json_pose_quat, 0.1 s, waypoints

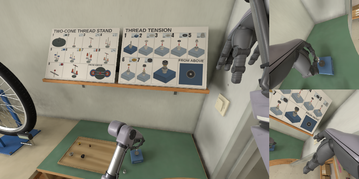R 592 -59 611, 0 0 -100, 100 0 0, 96, tips 15 -12 123, 26 105 124, 5 106 125, -16 106 122, -40 102 103. L 659 226 91, 0 -1 -100, -89 46 0, 8, tips 16 -30 108, 22 -61 109, 5 -45 64, -12 -42 57, -28 -39 52. Base. Head 25 25. Camera 243 40 688, 82 39 -43, 43 -90 0
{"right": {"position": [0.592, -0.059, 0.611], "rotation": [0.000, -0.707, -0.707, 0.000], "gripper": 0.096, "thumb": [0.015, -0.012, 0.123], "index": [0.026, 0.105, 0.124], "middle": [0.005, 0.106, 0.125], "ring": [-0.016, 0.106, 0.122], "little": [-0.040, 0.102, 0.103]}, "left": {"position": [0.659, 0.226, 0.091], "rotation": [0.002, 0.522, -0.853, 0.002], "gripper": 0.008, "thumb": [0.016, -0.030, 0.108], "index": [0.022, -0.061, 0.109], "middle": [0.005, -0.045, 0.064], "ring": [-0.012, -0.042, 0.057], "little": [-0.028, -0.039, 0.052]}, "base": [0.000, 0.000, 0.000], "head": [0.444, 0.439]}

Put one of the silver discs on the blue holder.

{"left": {"position": [0.659, 0.226, 0.083], "rotation": [0.004, 0.523, -0.852, 0.004], "gripper": 0.000, "thumb": [0.016, -0.034, 0.107], "index": [0.022, -0.057, 0.107], "ring": [-0.011, -0.042, 0.057], "little": [-0.027, -0.039, 0.052]}, "head": [0.444, 0.444]}
